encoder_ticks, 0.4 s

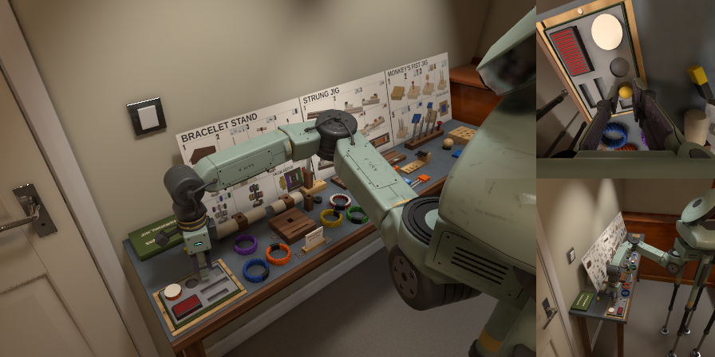R joints 35 105 -90 107 -76 85 10, 676 161 862, 0 0 -100, 88 -48 0, 21. Torso joints 618. Base. Camera 162 450 1474, 58 -61 -54, -74 -66 -5
2445,3244,1019,3270,1187,3017,2165,21,618,0,0,2048

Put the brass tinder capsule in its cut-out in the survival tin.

2445,3240,1013,3272,1182,3012,2166,36,618,0,0,2048
